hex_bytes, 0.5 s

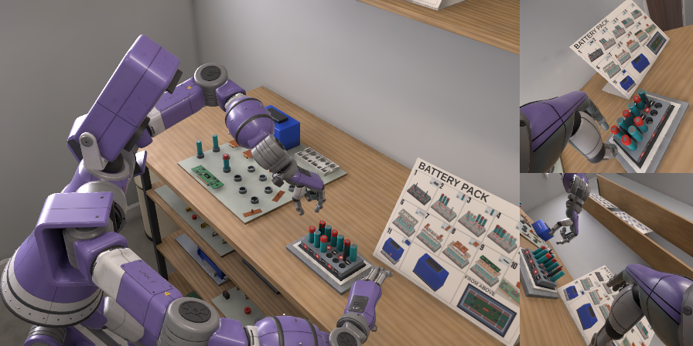R 222 953 861, 52 67 52, 15 -68 72, 96, tips 15 -12 123, 21 106 124, 4 106 125, -13 107 122. L 101 964 1201, 0 100 -1, -98 0 -22, 15, tips 15 -25 124, 15 -68 126, 6 -43 70, -10 -40 65. Base. Camera 1105, -2 57 82, 100 3 0

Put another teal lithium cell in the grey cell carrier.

800800800800800800000800800800800800800800800800800800800299A597B97F37FE7D3D8580080080080080080080080281C80080380F800800800
